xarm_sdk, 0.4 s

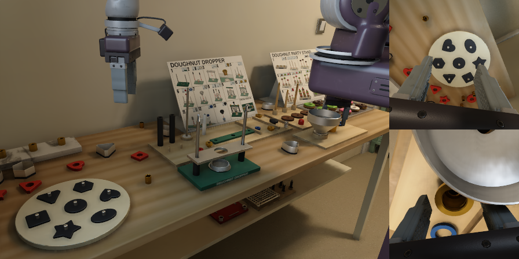R 234 -414 54, 0 0 -100, 88 47 0, 70. L 406 478 297, 0 1 -100, -64 77 0, 61. Base. Camera -142 841 480, 63 -68 -38, -72 -69 3
right.set_servo_cartesian([234.4, -413.5, 54.1, 180.0, 0.3, 118.0])
right.set_gripper_position(630)
left.set_servo_cartesian([405.7, 478.3, 297.1, 179.9, 0.4, -140.4])
left.set_gripper_position(550)
base.move(0.0, 0.0, 0.0)

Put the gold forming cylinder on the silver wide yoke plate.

right.set_servo_cartesian([233.9, -413.1, 54.4, 180.0, 0.3, 118.0])
right.set_gripper_position(404)
left.set_servo_cartesian([405.9, 478.3, 297.0, 179.9, 0.4, -140.4])
base.move(0.2, 0.2, 0.0)
